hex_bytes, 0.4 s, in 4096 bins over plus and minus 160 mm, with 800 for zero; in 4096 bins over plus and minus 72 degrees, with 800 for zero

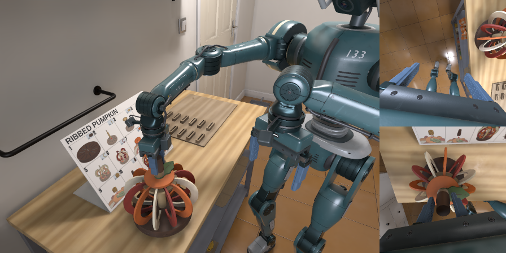R -102 507 567, 1 100 0, 29 0 96, 41. L 190 393 424, 0 100 0, -58 0 81, 110. Base. Camera 719, 0 54 84, 100 1 0

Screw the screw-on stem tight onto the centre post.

7F97FD7F880180527DA0C800800800800800800000800800800
